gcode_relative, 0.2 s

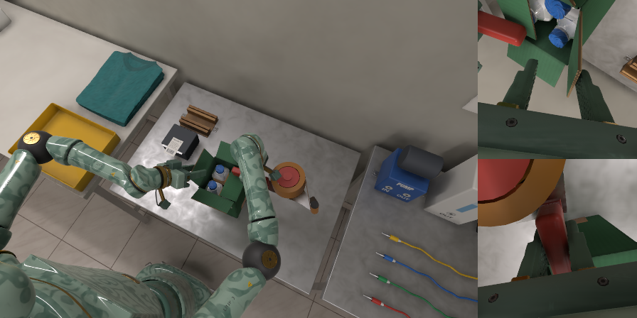R 594 -223 978, 0 -22 -98, -100 -3 1, 22. L 527 -29 1014, 65 -41 -64, 14 89 -43, 45. Base. Camera 281 -318 1887, 36 19 -91, 43 -90 -2

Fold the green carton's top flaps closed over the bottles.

T1 G91 G1 X0.0 Y0.0 Z0.0 A0.0 B0.0 C0.0 S0.4
T2 G91 G1 X0.3 Y-23.2 Z4.9 A7.4 B0.2 C0.1 S41.5
